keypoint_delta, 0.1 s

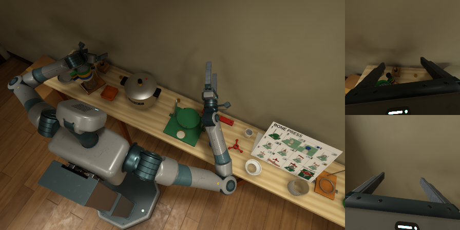R 243 850 700, 5 -25 97, 42 88 20, 128. L -454 1067 995, 18 57 80, 98 0 -22, 128. Base. Camera 1411, 4 89 45, 100 -5 0

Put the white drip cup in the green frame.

R507536520497587555560551453 L500500500
